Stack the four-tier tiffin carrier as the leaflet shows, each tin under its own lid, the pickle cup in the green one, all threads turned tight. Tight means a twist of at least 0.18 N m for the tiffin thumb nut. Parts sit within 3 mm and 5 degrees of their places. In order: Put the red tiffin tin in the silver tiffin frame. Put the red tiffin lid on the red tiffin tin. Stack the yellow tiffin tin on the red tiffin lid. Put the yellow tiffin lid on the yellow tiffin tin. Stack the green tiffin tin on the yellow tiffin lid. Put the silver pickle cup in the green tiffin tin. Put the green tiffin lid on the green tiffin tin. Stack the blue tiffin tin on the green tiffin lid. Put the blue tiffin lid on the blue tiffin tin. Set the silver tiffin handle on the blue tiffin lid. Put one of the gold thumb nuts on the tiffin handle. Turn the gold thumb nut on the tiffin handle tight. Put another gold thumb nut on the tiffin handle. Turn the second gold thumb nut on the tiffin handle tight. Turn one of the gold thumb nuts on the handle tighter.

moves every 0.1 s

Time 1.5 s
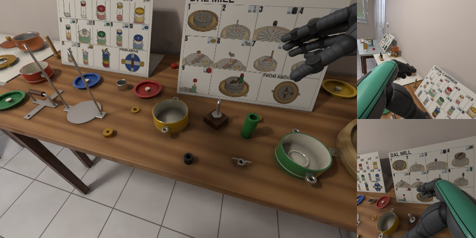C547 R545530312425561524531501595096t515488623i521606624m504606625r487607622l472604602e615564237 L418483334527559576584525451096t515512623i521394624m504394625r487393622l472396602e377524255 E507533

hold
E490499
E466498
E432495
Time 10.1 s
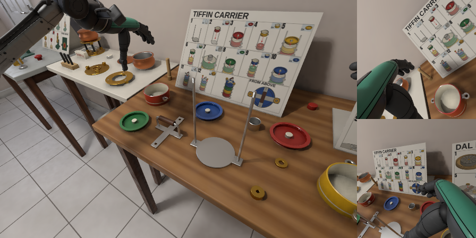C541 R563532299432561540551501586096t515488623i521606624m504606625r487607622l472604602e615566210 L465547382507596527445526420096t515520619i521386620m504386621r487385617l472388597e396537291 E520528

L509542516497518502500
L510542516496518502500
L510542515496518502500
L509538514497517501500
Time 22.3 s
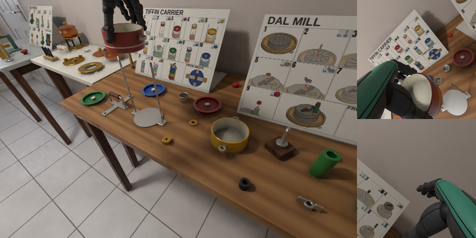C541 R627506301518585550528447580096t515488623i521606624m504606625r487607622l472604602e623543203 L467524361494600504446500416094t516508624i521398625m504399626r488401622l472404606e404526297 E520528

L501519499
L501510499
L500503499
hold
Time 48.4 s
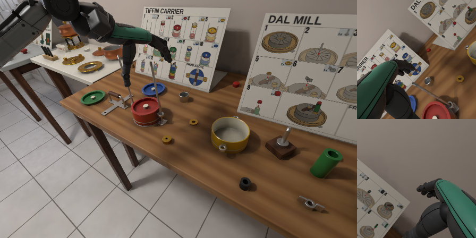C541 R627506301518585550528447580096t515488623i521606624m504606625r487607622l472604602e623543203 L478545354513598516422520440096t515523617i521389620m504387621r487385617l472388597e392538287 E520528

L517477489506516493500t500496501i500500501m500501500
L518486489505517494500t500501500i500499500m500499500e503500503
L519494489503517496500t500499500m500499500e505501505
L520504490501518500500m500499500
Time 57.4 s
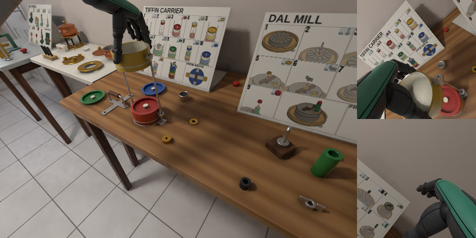C541 R627505300518585550528447580096t515488623i521606624m504606625r487607622l472604602e623542203 L467535360493600503446499416096t515510624i521397625m504399626r487402622l472404606e400529294 E520528

L500505500
L500504499i500510503r500503500
L500504499
L500504500
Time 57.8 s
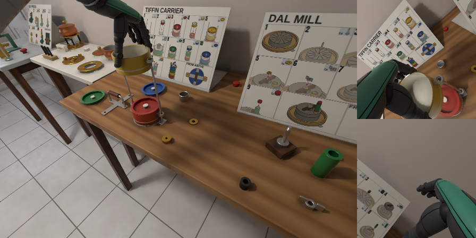C541 R627505300518585550528447580096t515488623i521606624m504606625r487607622l472604602e623542203 L467537360493600503446499416096t515511623i522397625m504400626r487402622l472404606e399530293 E520528

L500505500
L500505499
L499506499500500501500
L499503499
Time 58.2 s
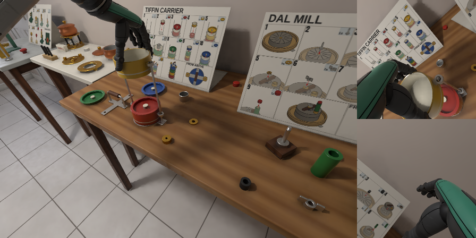C541 R627505301518585550528447580096t515488623i521606624m504606625r487607622l472604602e623542203 L467540360492600503446498416096t515511623i522397625m504400626r487402622l472404606e399531293 E520528

L500501499
hold
hold
L500510500
L500522500
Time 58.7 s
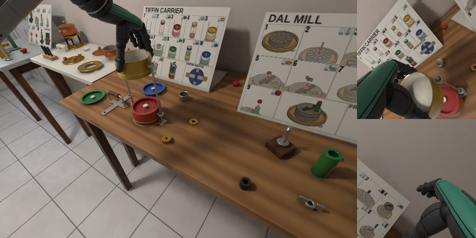C541 R627505301518585550528447580096t515488623i521606624m504606625r487607622l472604602e623542203 L468542360492600503446499416096t515511623i522397625m504400626r487402622l472404606e398531293 E520528

L499532500
L499536499
L500538499
L500537500
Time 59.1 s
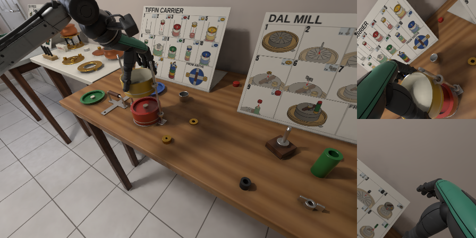C541 R627505301518585550528447580096t515488623i521606624m504606625r487607622l472604602e623542203 L467557360492600503446498416096t515511623i522397625m504400626r487402622l472404606e395535289 E520528

L499532500e494504493
L499525500
L500516499
L500511499
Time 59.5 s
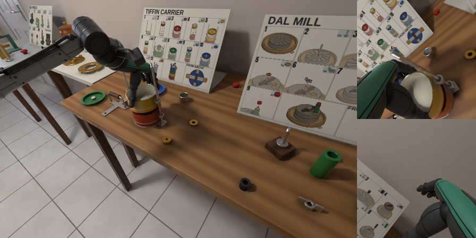C541 R627506301518585550528447580096t515488623i521606624m504606625r487607622l472604602e623543203 L468569361492600503446499416096t515511623i522397625m504400626r487402622l472404606e393538288 E520528

L500507500i498510502m501508500r501503500
L500506500
hold
L499503499500500500500
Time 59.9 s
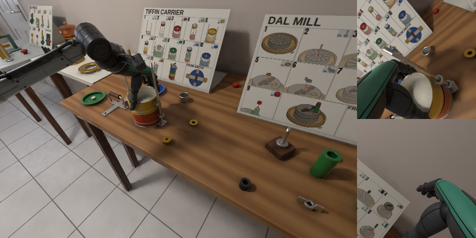C541 R627506301518585550528447580096t515488623i521606624m504606625r487607622l472604602e623543203 L468571361492600504446499416096t514512623i521397625m504400626r488403621l472404606e393538287 E520528

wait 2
L500499500500500500500
hold
L500500500
hold
L500499500
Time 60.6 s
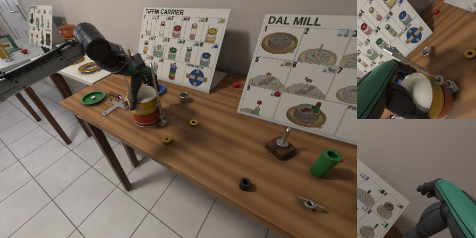C541 R627506301518585550528447580096t515488623i521606624m504606625r487607622l472604602e623543203 L468571361493600504446500416096t514512623i521397625m504401626r488403621l472404606e393538287 E520528

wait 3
Lt501479504i499509502m500506500l501502501
Lt500490503i500504501m500503500r500501500l500500501
Lt500501500i500499500m500499500r500499500l500499500
Ll500498499
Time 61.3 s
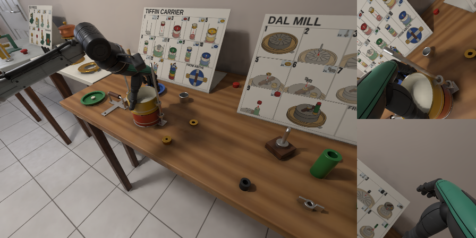C541 R627506301518585550528447580096t515488623i521606624m504606625r487607622l472604602e623543203 L468570361493600504446500416096t515515622i521397625m504400626r488403621l472404606e393538287 E520528

L500500499t500500499i500497499m500498500r500498500l500498499
Lt500502499i500497499m500498500r500497500l500497499
Lt500503498i500496498m500497500r500496500
Lt500506496i500492496m500489496r500489498l500495497
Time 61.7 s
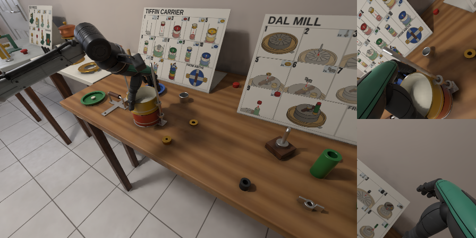C541 R627506301518585550528447580096t515488623i521606624m504606625r487607622l472604602e623543203 L468571361493600504446500416096t515516621i521395624m504397626r488398621l472401605e393538287 E520528

Lt500503498i500492496m500489496r500486496l500494496
Li500493496l501494496
Li500495497r500496498l500491494
Li500496497
